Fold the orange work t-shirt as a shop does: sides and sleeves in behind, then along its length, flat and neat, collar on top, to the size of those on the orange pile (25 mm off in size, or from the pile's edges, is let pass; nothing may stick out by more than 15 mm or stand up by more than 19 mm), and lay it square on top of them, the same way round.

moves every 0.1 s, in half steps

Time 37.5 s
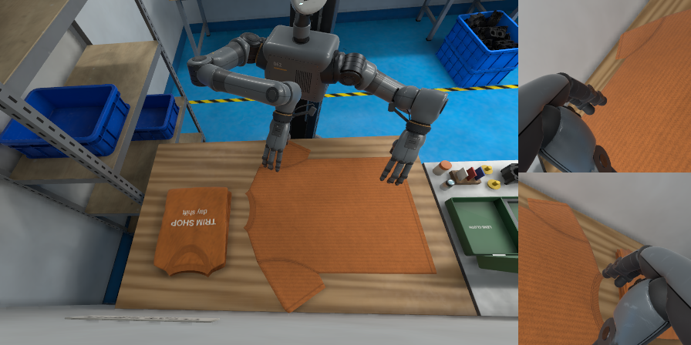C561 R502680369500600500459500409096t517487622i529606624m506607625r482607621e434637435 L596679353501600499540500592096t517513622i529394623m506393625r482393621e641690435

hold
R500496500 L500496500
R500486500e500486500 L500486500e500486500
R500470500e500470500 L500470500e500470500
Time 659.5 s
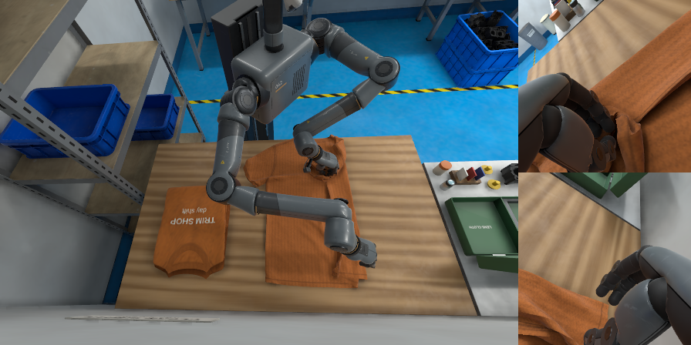C561 R560704286493600502597507475040t517519624i526575625m506575624r485575621e458660327 L553731375500600500400500501000t519453616i525441621m506435622r485431621e593643422

Lt503478490i499515496m500510498r500505500
L503500500t502488495i499512496m500507498r501506500
L503500500t498523509i501494503m500495503r500501500
hold
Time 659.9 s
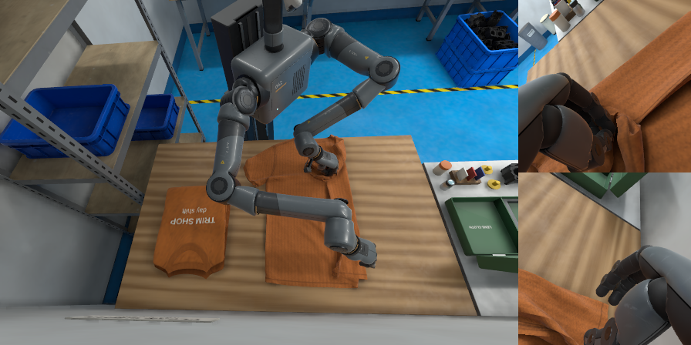C561 R560704286493600502597507475040t517519624i526575625m506575624r485575621e458660327 L554731375500600500400500501000t518451617i525441623m506441621r486436621e593643422

Lm500494503
hold
hold
hold
hold
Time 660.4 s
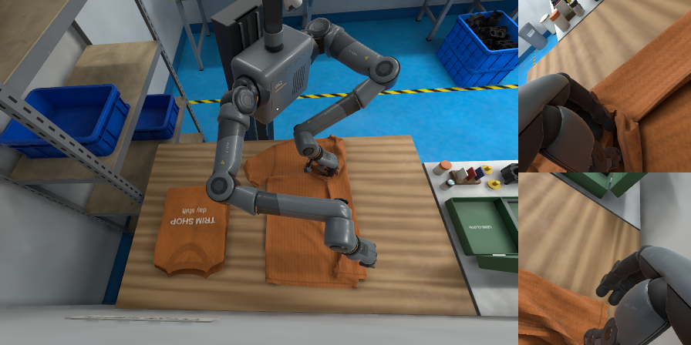C561 R560704286493600502597507475040t517519624i526575625m506575624r485575621e458660327 L554731375500600500400500501019t516471623i525436624m506435624r486435621e593643422

L503494500
L506490497
L500488497
L493488498
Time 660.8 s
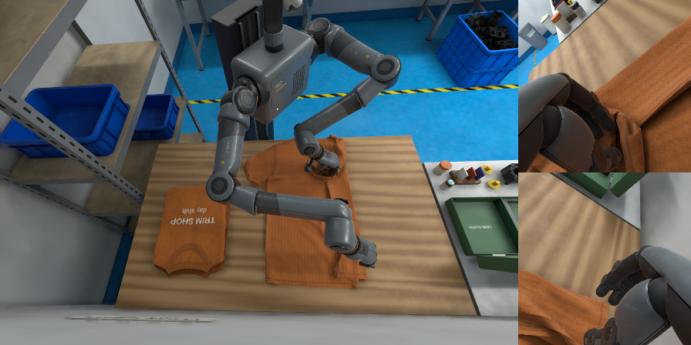C561 R560704286493600502597507475040t517519624i526575625m506575624r485575621e458660327 L554729375500600500400500501019t516471623i525435625m506435624r486435621e593642423

L489490497
L487492495
hold
hold
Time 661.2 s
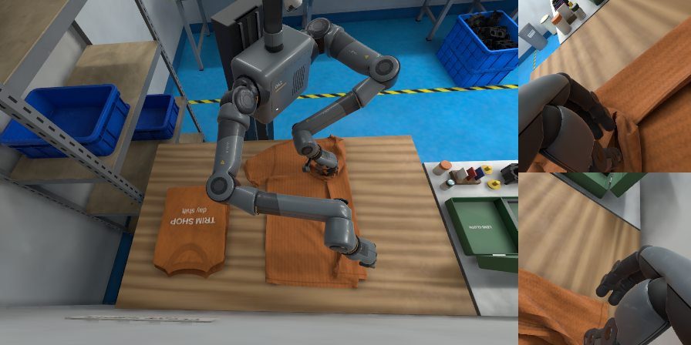C561 R560704286493600502597507475040t517519624i526575625m506575624r485575621e458660327 L552727374500600500400500501019t516471623i525435625m506435624r486435621e592641422

hold
hold
L501506504t500503500i500497500m500497500r500497500
L504512507501500499500
L505514506t500507500i501493500m500494500r499494500
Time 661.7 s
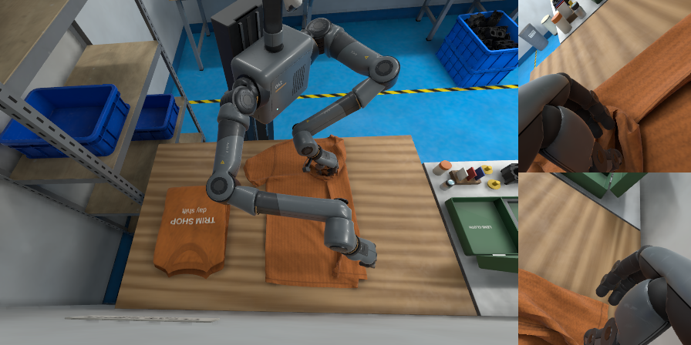C561 R560704286494600502597507475040t517519624i526575625m506575624r485575621e458660327 L553729375500600500400500501023t516473623i525433625m506433624r486432621e592642422

L506512503m500495500
L503510500
L500506500i500499500
L500504500
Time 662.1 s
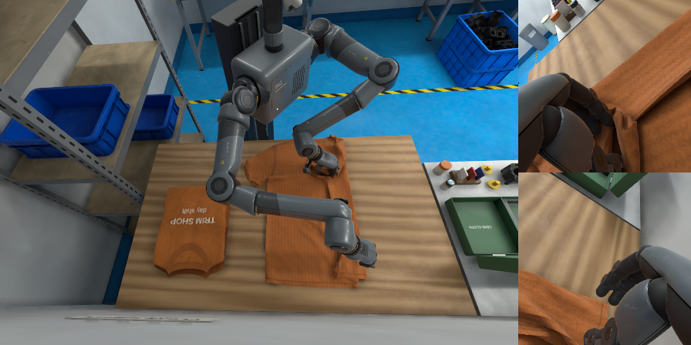C561 R560704286493600502597507475040t517519624i526575625m506575624r485575621e458660327 L553731375500600501400500501033t516478623i526428624m506428624r485428621e592643422

hold
L500500500
hold
Li500499500
Lt501498500i500502500m500502500r500502500
L501500501t501491499i500504500r500505500
Lt502480495i499510498m500505499
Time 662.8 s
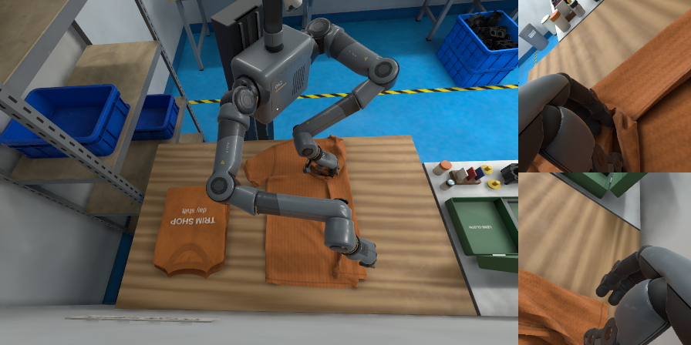C561 R560704286493600502597507475040t517519624i526575625m506575624r485575621e458660327 L553731375500600501400500501029t517476623i526430624m506429624r485430621e592643422

L503500500497500500500t503468489i499517495m500509497r500505500
L503500500t504466485i498520493m500512496r500504500
L504500502500500500500i499515494m500510497r500505500
Lt502486493i499513496m500507499r500505500
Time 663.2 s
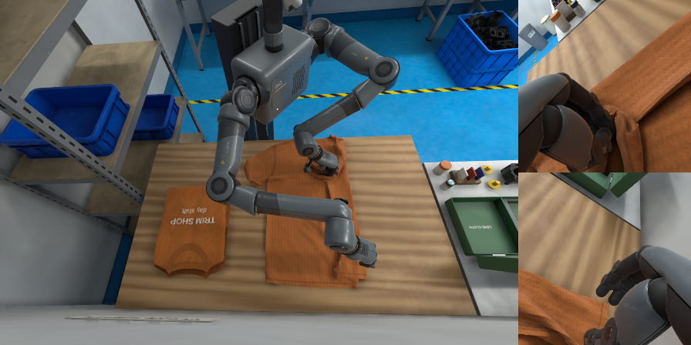C561 R560704286493600502597507475040t517519624i526575625m506575624r485575621e458660327 L554731375500600500400500501000t518448615i525442622m506441621r486436621e593643422

L503498500t503488495m500505500r500505500
L503498500t503487493i499516494m500505499r500505500
L503500500t503487493i499516494m500505499r500505500
L503500500t503486493m500505499
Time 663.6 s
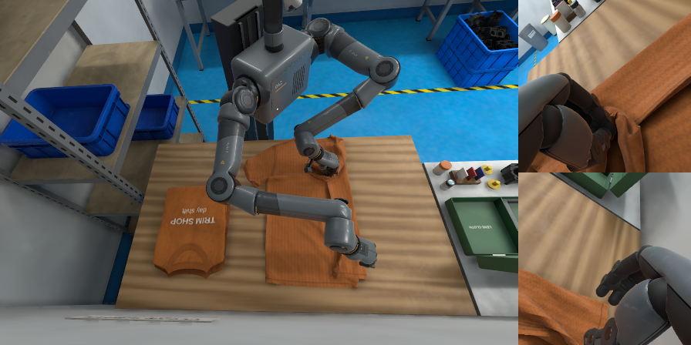C561 R560704286493600502597507475040t517519624i526575625m506575624r485575621e458660327 L555731375500600500400500501000t517449616i524443623m506444622r486442621e593643423

L503500500t504485492i499516493m500506498r500503500
Li499516493
Lt504482490i499518492m500507497r500502500
L503500500t504481489i498520492m500506498
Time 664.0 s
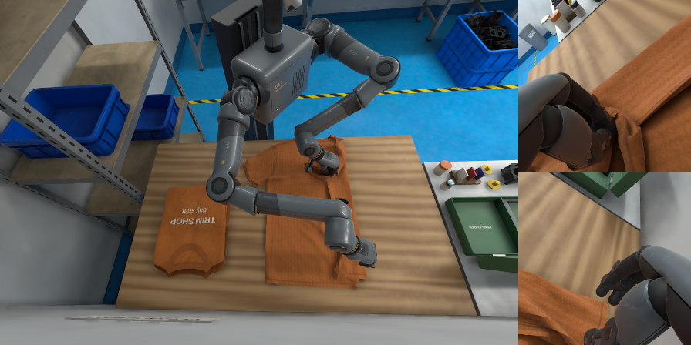C561 R560704286493600502597507475040t517519624i526575625m506575624r485575621e458660327 L555731375500600500400500501000t517448617i524443623m506446622r487445621e593643423

Lt505480488i498520491
Lt505479488i498521491m500507497r500502500
Li498521490
Lt505479487m500507497
Lt505478487i498522490m500508497r500501500
Lt505478486r500501500
Lm500508496
Lt505477486i498523489m500509496r500502500
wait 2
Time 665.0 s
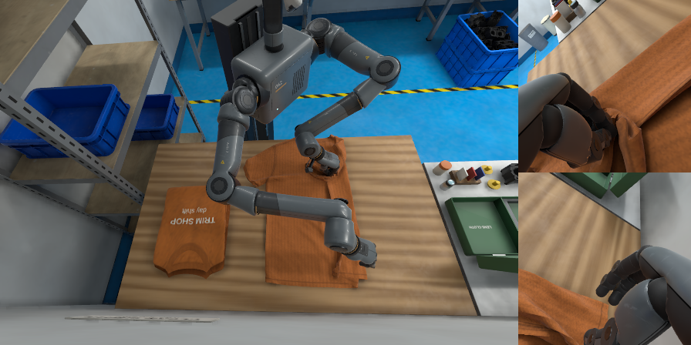C561 R560704286493600502597507475040t517519624i526575625m506575624r485575621e458660327 L556731375500600500400500501000t517448618i524444624m506447623r487449621e594643423

L497494500t506476485
L494490500501500501500
L492488500
L489486497
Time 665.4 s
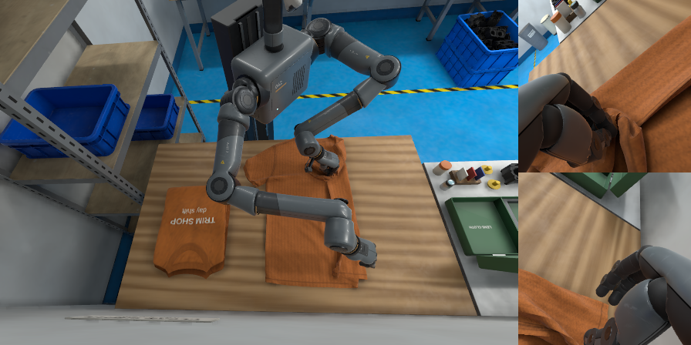C561 R560704286493600502597507475040t517519624i526575625m506575624r485575621e458660327 L554729375500600500400500501000t517448618i524444624m506447623r487450621e594642423

L483488494
L485492495
hold
Lr500499500
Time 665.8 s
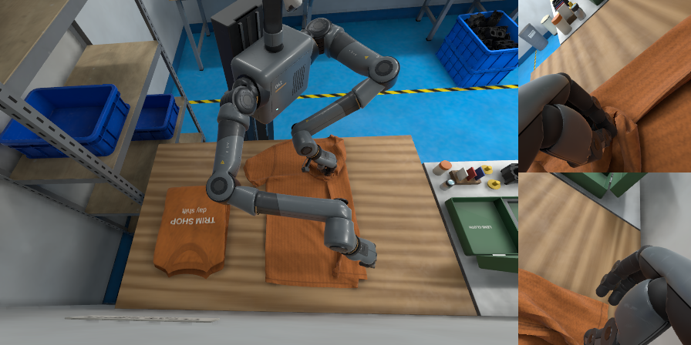C561 R560704286493600502597507475040t517519624i526575625m506575624r485575621e458660327 L552727374500600500400500501000t517448618i524444624m506447623r487450621e592642422

hold
L497500503499500496500t504482489i498519492m500506497r500497500
L493502507499500490500t501497498i499510497m500502500r500497500
L490504509499500487500t499517503i500495500m500492501r499492499
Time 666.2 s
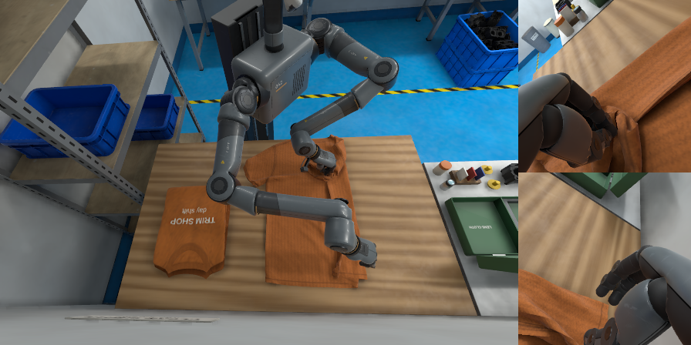C561 R560704286493600502597507475040t517519624i526575625m506575624r485575621e458660327 L551728375503600500400503501000t517449619i524444625m506447623r487447621e591642420

L491506511499500490500t499521504i501492501m500494502r499492500
L494510511500500492500m500490502r499492500
L497512511500500494500t500516502i501490501m500489501r499490500
L497512506500500497500t500513501i501489500m500487500r499490500
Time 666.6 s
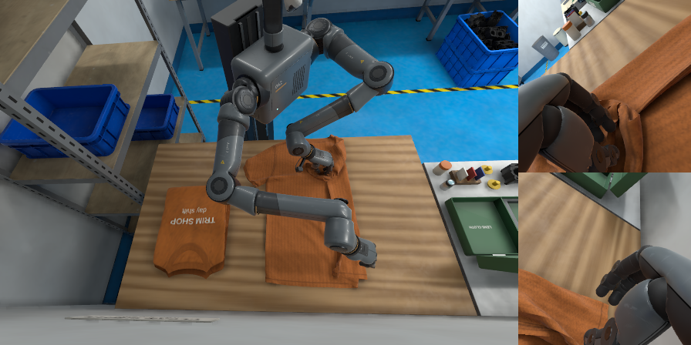C561 R560704286493600502597507475040t517519624i526575625m506575624r485575621e458660327 L550730377510600500400510501017t516470622i525435626m506437625r486437621e588644418

L499512501i501492500r499491500
L500508500
L500504500i500499499
Lt501500500
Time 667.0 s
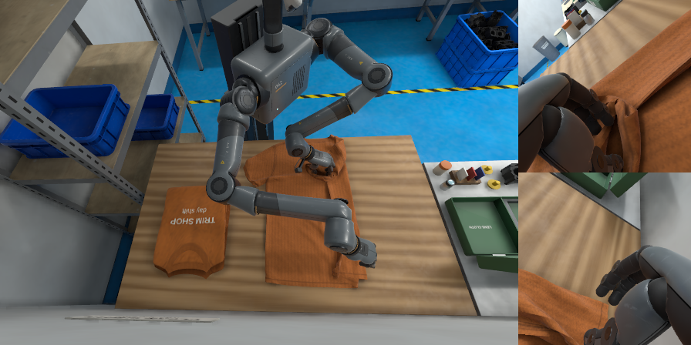C561 R560704286493600502597507475040t517519624i526575625m506575624r485575621e458660327 L550731377510599500401510501035t516479623i526427626m506428625r485428621e587645418

Li500501499
Lt501499501
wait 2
L501502501
Lt500498500m500502500r500501500
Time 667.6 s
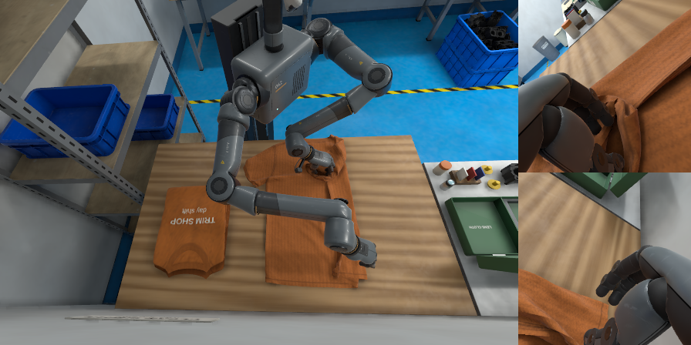C561 R560704286493600502597507475040t517519624i526575625m506575624r485575621e458660327 L550732377510599500401510501034t517478624i526428625m506428625r485428621e587645418

L503502500t500495499i500502500m500502499r500505500
Lt501486497i499507499m500504499r501506500
L504502499t502475493i499514497m500508498
L506500500t504466486i498519494m500511497r500503500
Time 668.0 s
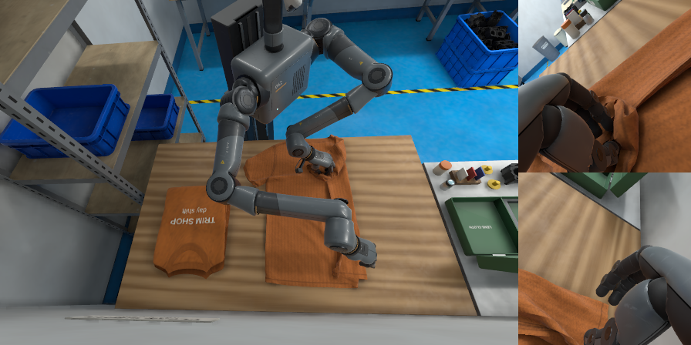C561 R560704286493600502597507475040t517519624i526575625m506575624r485575621e458660327 L551732377510599500401510501006t518460620i525439623m506434623r486434621e587645418

L506500500t504471486i499518493m500511496r500503500
L506500500t502483491m500509497r500505500
L506500500t502489495i499512496r500505500
L504500502t503488495m500507499r500504500
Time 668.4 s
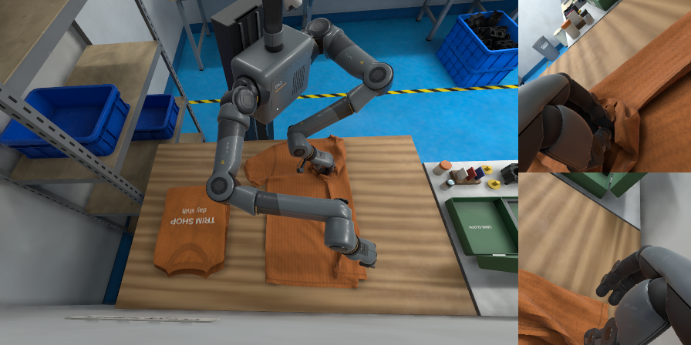C561 R560704286493600502597507475040t517519624i526575625m506575624r485575621e458660327 L552732377510599500401510501000t518449615i525443622m506440622r486439621e588645419

L504500502t503485493i499515495m500509498r500504500
L506500500t503484492i499516494m500510497r500504500
L504500499t504482490i499518493m500511496r500504500
L504500499
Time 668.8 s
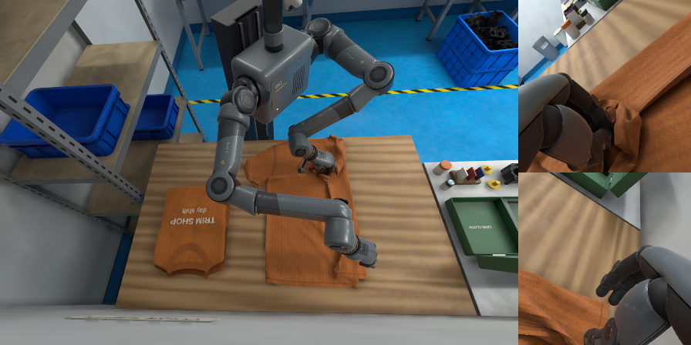C561 R560704286493600502597507475040t517519624i526575625m506575624r485575621e458660327 L553732377510599500401510501000t518448617i524443623m506440624r487444621e589645419

L506500500t504481488i498519491m500512495r500502500
L506500500t504480488m500513495r500502500
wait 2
Lt504479488i498520491r500501500
hold
Lm500513494
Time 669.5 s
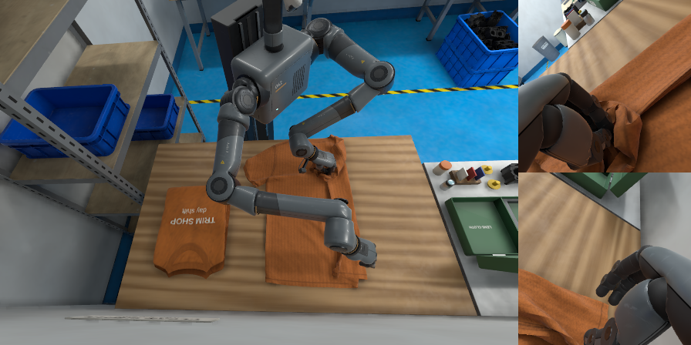C561 R560704286493600502597507475040t517519624i526575625m506575624r485575621e458660327 L554732377510599500401510501000t517448617i524444624m506441625r487447621e589645419

Lt505478487r500501500
Lm500514494
Li498521490r500501500
Lr500501500
hold
Lr500501500
L499498501m500514493
L499492501500502506500
L494486500501502510500
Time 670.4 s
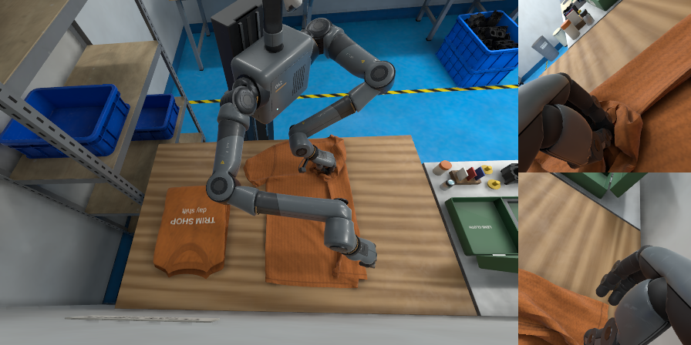C561 R560704286493600502597507475040t517519624i526575625m506575624r485575621e458660327 L553732377510600500400510501000t517448618i524444624m506441625r487448621e590644420

L490484498501504513500
L485486495499504514500
L483486494499504514500
L479492495501504513500
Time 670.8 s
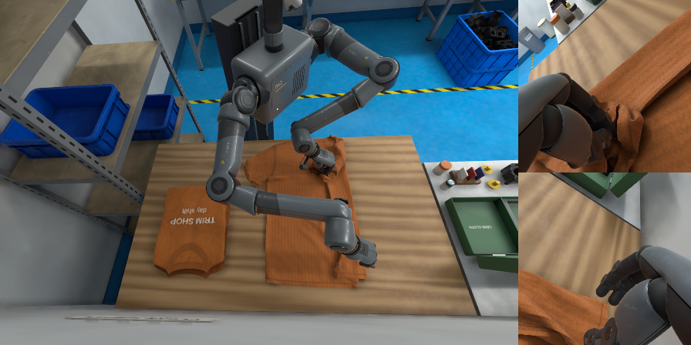C561 R560704286493600502597507475040t517519624i526575625m506575624r485575621e458660327 L550728376499600500400499504000t517448618i524444624m506441625r487448621e593643422

L476496495501504510500e499498499
L476498495501504507500e490498493
Re500500500 L478500493500504506500
L485502495500504503500
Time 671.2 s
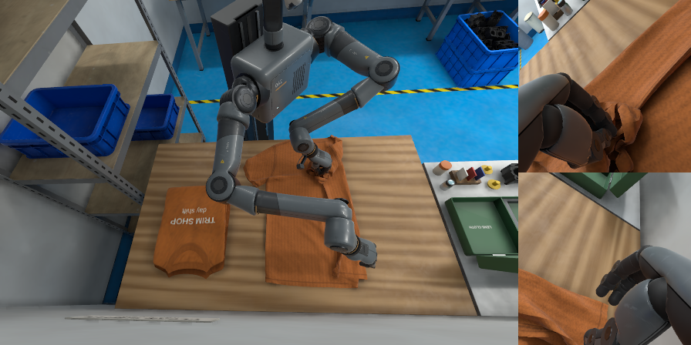C561 R560703286493600502597507475040t517519624i526575625m506575624r485575621e458660327 L545727375493600500400493507000t517448618i524444624m506441625r487448621e592643421

L493502498
hold
hold
hold
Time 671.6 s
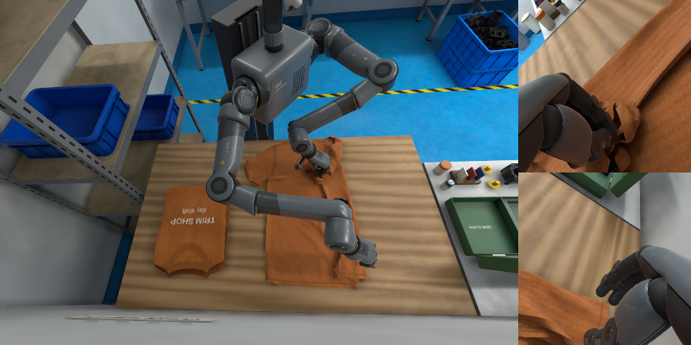C561 R560703286494600502597507475040t517519624i526575625m506575624r485575621e458660327 L544728374492600501401492508000t517448618i524444624m506441625r487448621e591644421

L514482503500502500500e510482507
L529462506500504500500e523464519
L539450507500506497500
L548448511499508496500
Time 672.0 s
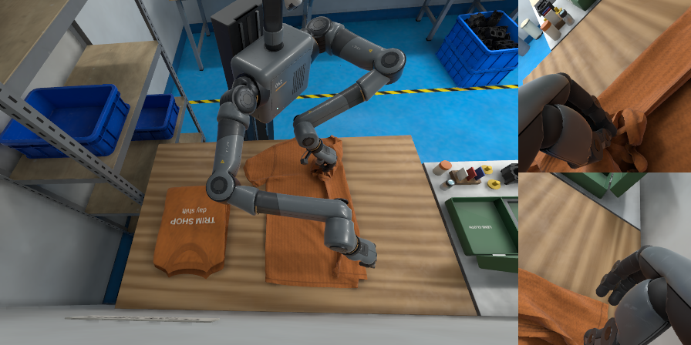C561 R560704286493600502597507475040t517519624i526575625m506575624r485575621e458659327 L549721375493600501401493511000t517448618i524444624m506441625r487448621e596638425

L555446509499508496500
L560450510500508494500
L566458510500510494500
L572466510499514496500
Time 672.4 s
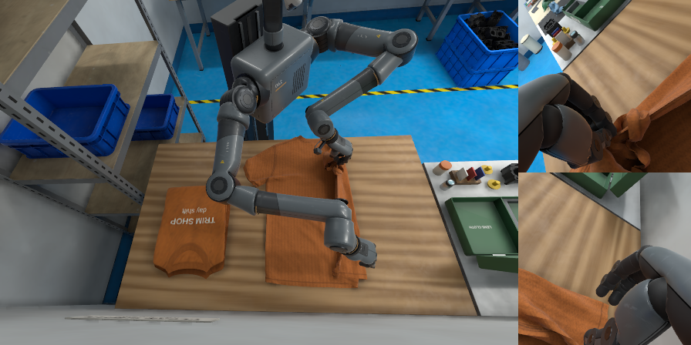C561 R560704286494600502597507475040t517519624i526575625m506575624r485575621e458660327 L564709378497600500402497520000t517448618i524444624m506441625r487448621e604629436

L572478510499514496500
L570492509499514496500
L565508506500514497500e519488550
L556520505501512499500e515494543
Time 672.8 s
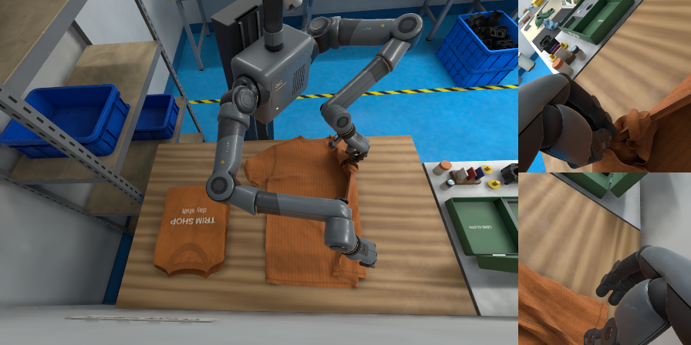C561 R560704286494600502597507475040t517519624i526575625m506575624r485575621e458660327 L580709379500600500405500530000t517448618i524444624m506441625r487448621e610624449

L545528505500510500500
L535528503500510500500
L521518502
hold
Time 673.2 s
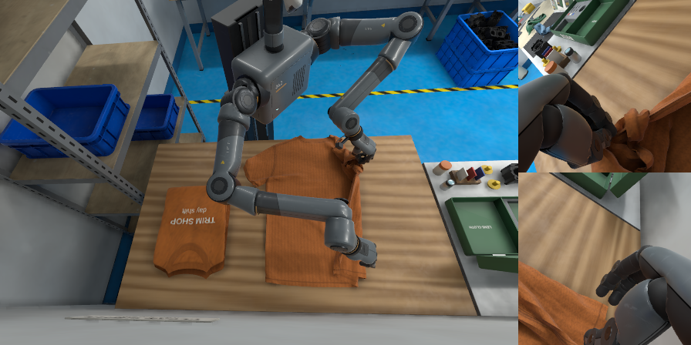C561 R560703286494600502597507475040t517519624i526575625m506575624r485575621e458660327 L586713380500600501407499535000t517448618i524444624m506441625r487448621e612626454

hold
hold
hold
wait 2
L479492500499496501500
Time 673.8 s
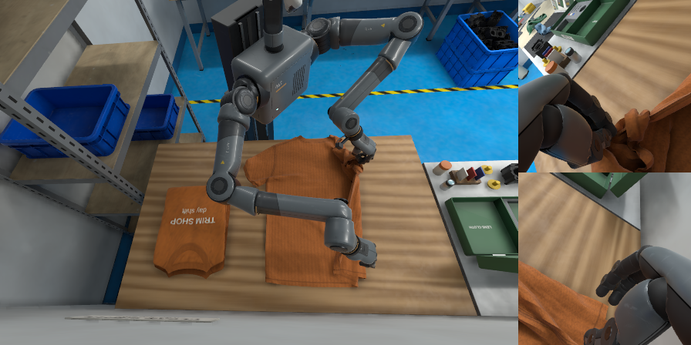C561 R560704286493600502597507475040t517519624i526575625m506575624r485575621e458660327 L586713380500600500406500535000t517448618i524444624m506441625r487448621e612626454

L458486498499492501500
L448490496501488501500
L443498498503486503500
L445508499501486504500t505478486e482512454
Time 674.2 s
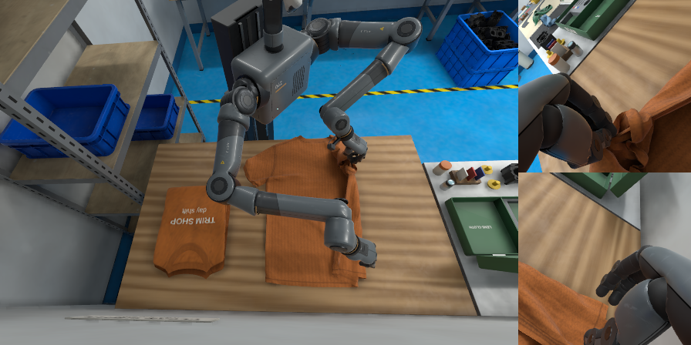C561 R560704286493600502597507475040t517519624i526575625m506575624r485575621e458660327 L575711380498600500404498527000t517448618i524444624m506441625r487448621e609627447

L446518500501488504500e478516452
L448526499501488504500
L449532501501486504500
L456534500501488504500
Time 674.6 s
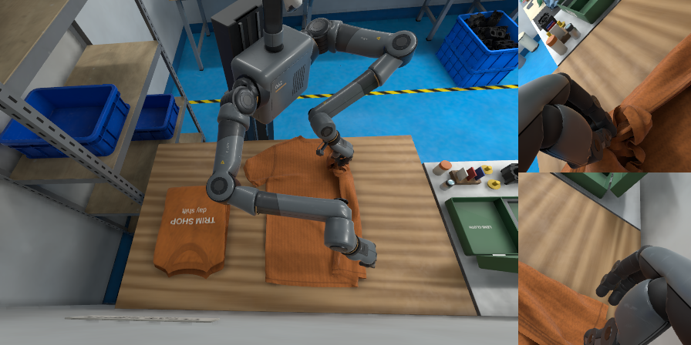C561 R560704286493600502597507475040t517519624i526575625m506575624r485575621e458660327 L564717379495600501402495517000t517448618i524444624m506441625r487448621e605633437

L462536500500490503500
L469534499500492503500
L476532500500492503500
L484526501500492503500
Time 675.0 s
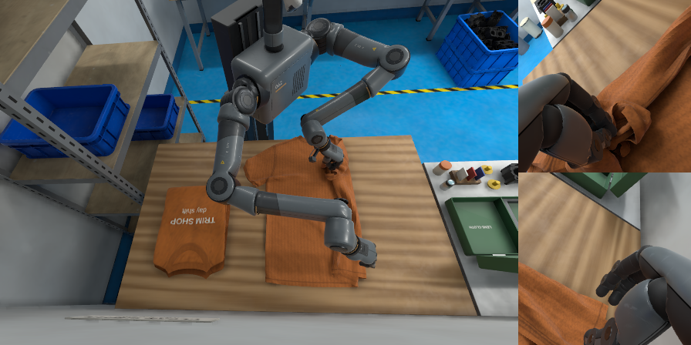C561 R560704286493600502597507475040t517519624i526575625m506575624r485575621e458660327 L557724379493600501401493511000t517448618i524444624m506441625r487448621e601640431

L490518501
L496508501499498501500
hold
L500500500500500500500
